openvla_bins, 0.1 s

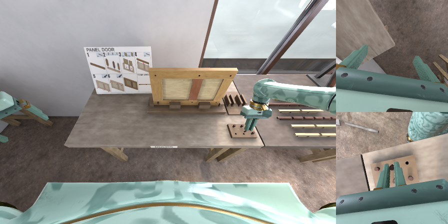R 423 85 592, 1 88 47, -100 1 1, 12. L -496 52 390, 0 57 82, -71 58 -40, 108. Base. Head 0 55. Camera 612, 0 -57 -82

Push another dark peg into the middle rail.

121 122 125 142 129 127 0 128 128 128 128 128 128 250 128 128 128 128 128
